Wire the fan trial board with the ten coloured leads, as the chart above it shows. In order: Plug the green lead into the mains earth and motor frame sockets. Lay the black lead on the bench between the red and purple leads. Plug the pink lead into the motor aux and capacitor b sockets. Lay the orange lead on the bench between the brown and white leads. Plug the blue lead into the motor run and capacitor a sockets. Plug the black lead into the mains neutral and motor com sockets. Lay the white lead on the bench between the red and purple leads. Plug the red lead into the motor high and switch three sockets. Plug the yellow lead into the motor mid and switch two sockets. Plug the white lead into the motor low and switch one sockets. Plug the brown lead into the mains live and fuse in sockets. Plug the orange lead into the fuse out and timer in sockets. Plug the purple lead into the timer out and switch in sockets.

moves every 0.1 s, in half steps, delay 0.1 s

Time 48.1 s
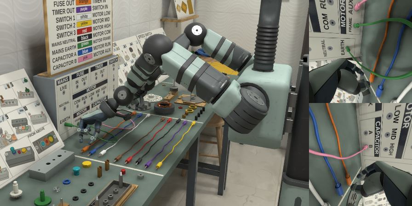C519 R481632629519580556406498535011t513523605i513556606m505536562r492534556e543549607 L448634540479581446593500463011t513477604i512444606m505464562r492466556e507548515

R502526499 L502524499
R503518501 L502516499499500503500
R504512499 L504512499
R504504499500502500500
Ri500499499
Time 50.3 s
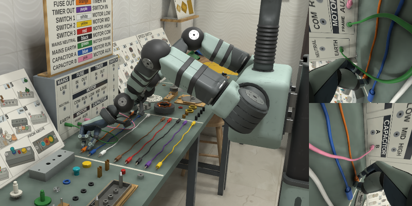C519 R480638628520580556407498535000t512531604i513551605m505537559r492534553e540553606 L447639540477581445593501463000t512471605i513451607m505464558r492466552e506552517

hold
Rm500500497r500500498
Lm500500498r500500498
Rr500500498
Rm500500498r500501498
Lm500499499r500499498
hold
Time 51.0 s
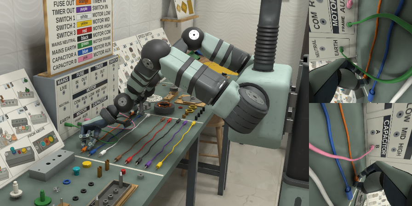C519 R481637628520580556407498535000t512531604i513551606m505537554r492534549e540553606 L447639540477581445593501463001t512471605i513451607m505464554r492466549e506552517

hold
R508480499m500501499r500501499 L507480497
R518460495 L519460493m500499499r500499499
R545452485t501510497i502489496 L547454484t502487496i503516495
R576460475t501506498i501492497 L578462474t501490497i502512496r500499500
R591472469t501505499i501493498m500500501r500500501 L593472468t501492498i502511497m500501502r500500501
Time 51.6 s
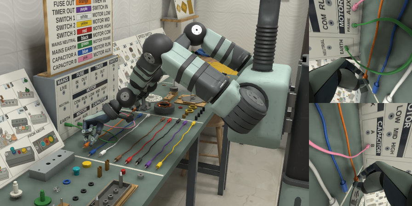C519 R485632627520580556406499535001t512531604i513551606m506538553r492536547e544547607 L452633538478581445593501463002t512471605i513451607m505462553r492464547e508546515

R590486472t501507498m500499502e525458482 L592486471t501490497i501511496r500500502e532460498
R569510480t501509498i501492498 L569510478t501487496i501511496e522480513
R542532488t500508498i501493498m500500501 L542532486t502485496i502512496e504506520
R517540493499502498500t500506498i501493498 L517540493t502487496i502511496m500499499r500500499
R504536499m500500501r500500501 L504536499499500498500t501490497i501510497m500499500r500500499
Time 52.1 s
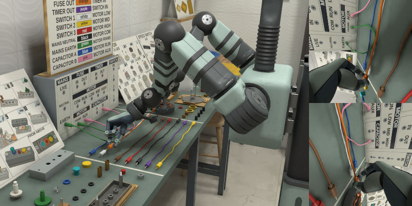C519 R504631621520580556406498535001t512531605i513551606m506537554r492536548e549539604 L471633531477581445593501463002t512472605i513452606m505463555r492464548e514539515

R502526499 L502526499m500500501r500500501
R506516498t501506498 L504516499
L504508499i502511497r500501502
R502502499
hold
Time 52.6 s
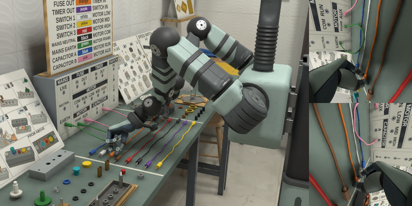C519 R505637621520580556407498536001t512530605i513551606m506537555r491536549e545543603 L472639531478581445593500463002t512472605i513452607m505463555r492464549e512543518

hold
Rt501505499i501495499m500500501 Lt501493498i501508498m500500501
Rt500502500i500498500m500500501 Lt500497499i500502499m500500501
Rt500499500i500501500m500500499 Lt500499500i500499500m500500499
Rm500500499 Lt500501500m500500499
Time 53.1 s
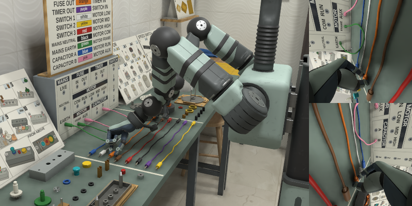C519 R505638621520580556407498536001t512530605i513551606m506537556r491536549e545543603 L472639531478581445593500463003t512473605i513452607m505463556r492465550e512543518

Rt500499500i500501500 Li500498501
Rt500499500i500501500
Rt500497500i499504500 Lt501502499i500495500
Rt500494499i499506499m500500502r500499502 Lt500505499i499491498m500500502r500500502
Ri500503500r500499504 Lt501507499i499488497m500501504r500501504
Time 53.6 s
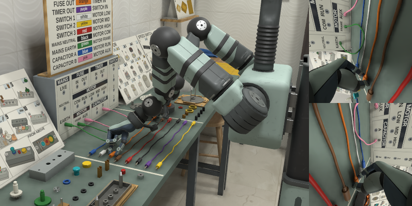C519 R505638621520580556407498536005t512528605i513553606m506537555r491536549e545543603 L472639531478581445593500463005t512475605i513451607m505463555r492465550e512543518

Rt500497500i500501500m500498504r500499504 Lt500504500i499489497m500500503r500501504
Rm500498504r500499504 Lt501501500m500499503r500501503
Li500501501m500499503r500500502
Li500504502m500501504
Rm500501501r500500501 Li500505502m500501503r500500501
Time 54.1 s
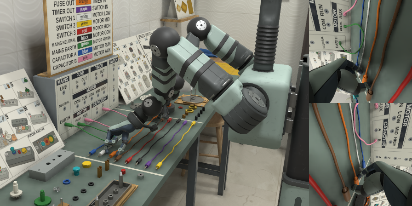C519 R505638621520580556407499536010t512523605i513557606m506535560r492534554e545543603 L472639531478581445593500463016t512479604i512439604m505462559r492466554e512543518

hold
Rm500501501 Lt501499500i500501500
Lt501497500i501504499
Rm499501501 Lt501493499i501508498m500500498r500500499
Rm499501501 Lt501494499i501506499m500500497r500500497
hold
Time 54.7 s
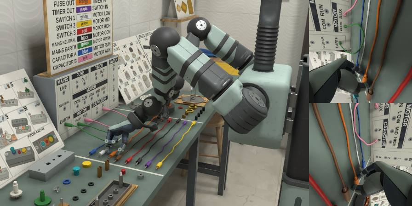C519 R505638621520580556407499536010t512523605i513556606m506536561r492534555e545543603 L472639531478581445593500463010t512477604i513446605m505464562r492466555e512543518

R502494499m500500501 L502494499t500503501i499496501m500500502r500500501
R502476499 L502474499i499495501m500500502
R502450499 L502448499
R502418499 L502414499t500501500m500500501
R500396500e559434497 L502390499
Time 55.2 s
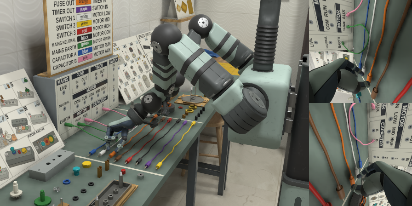C519 R504633621520580556407499536010t512523605i513556606m505536562r492534555e548540603 L471634531478581445593500463010t512477605i513445605m505464562r492466555e514539516

R490390502e561436485 L492382501
R472400505e544458487 L472394505
R438442511e502496493 L436438512
R414492516e460532492 L412492517
R429550515 L425554512500500500500
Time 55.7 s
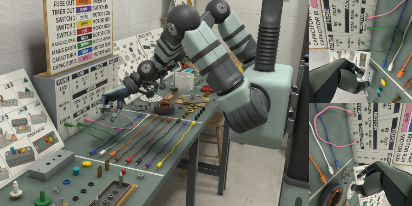C519 R498608622520580556407498536010t512523605i513556606m505536562r492534555e559527601 L465608533478581445593500463010t512477605i513444605m505464562r492466555e522527505

R464584507 L462592506
R494586500e454556509 L492592501
R506568498e464548512 L506572498
R508548499501498502500 L508550499
R504532500 L504534500
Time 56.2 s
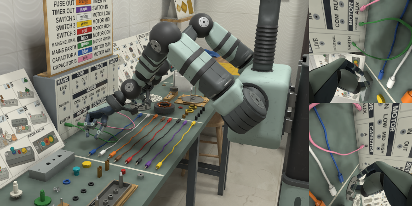C519 R488626624521580556407499536010t512523605i513556606m505536562r492534555e547541602 L454627534478581445593500463010t512477605i513444605m505464562r492466555e512540512

R502516499 L502518499
hold
hold
hold
R503514501500502500500 L502512499
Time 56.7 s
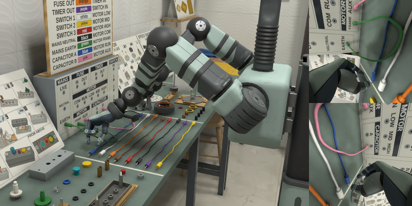C519 R488630624520580556406498535010t512523605i513556606m505536562r492534555e545543602 L455632535478581445593500463010t512477605i513444605m505464562r492466555e510542513

R503530501 L502526499
R502534499 L503532501
R502526499 L503526501e487524505
R504518499 L502518499
R504510499 L502510499
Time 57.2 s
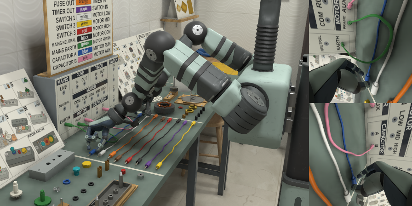C519 R488636624521580556407499536010t512523605i513556606m505536562r492534555e542547601 L455638535478581445593500463010t512477605i513444605m505464562r492466555e508546515

L504504499
R503502501t501500500
L502500499
Ri500499500 Lt501501500
Rt501502500i500496500 Lt501498500i500502500
Rt501506500i501493500 L502502499t501495500i501505500
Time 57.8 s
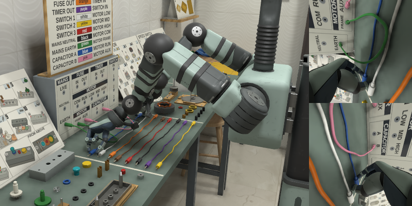C519 R488638624520580556407498536010t512523605i512556606m505536562r492534555e542548601 L455639535478581445593500463010t512477604i513444605m505464562r492466555e508548515

hold
Rt500506500i501492500 Lt501495500i501506500
Rt500506500i501491499 Lt501495500i501507500
Rt500505500i501491499 Li501507499
Rt500503499i501492498 Lt500495500i501509499
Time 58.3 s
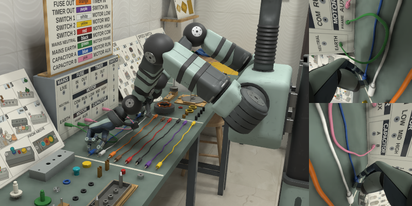C519 R488637624520580557407498536002t512529605i513551607m505536562r492534555e542548601 L455639535478581446593501463004t512472605i513447606m505464562r492466555e508548515

Rt501507497i502489496m500500499r500500499 Lt500498499i501507498
Rt502512495i503485494m500500497r500500497 Lt501494498i502510497m500500499r500500499
Rt502513495i503485494 Lt501489496i502514495m500500497r500500497
Rm500500497 L504504499t502488496i503514495
Ri502485495m500500497r500500498 Lt502488496i503515495m500500497
